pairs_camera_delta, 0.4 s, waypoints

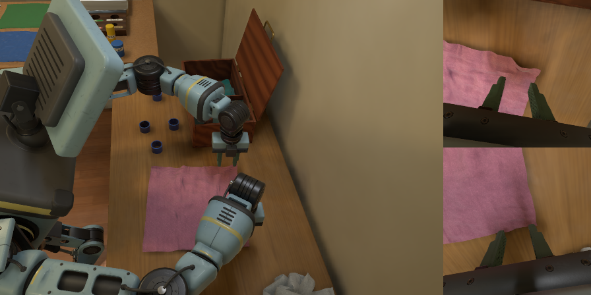R 45 243 991, -8 67 74, 99 -1 12, 40. L 18 48 1150, -9 67 74, 99 0 12, 40. Base. Camera 959, 7 -66 -74

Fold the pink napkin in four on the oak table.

R: position x=+11 y=+2 z=+5 rotation rx=+0.0 ry=+0.3 rz=-0.2 | L: position x=+12 y=+4 z=+3 rotation rx=+0.1 ry=+0.3 rz=-0.3 | base forward=+0 left=+0 turn_left=+0.0
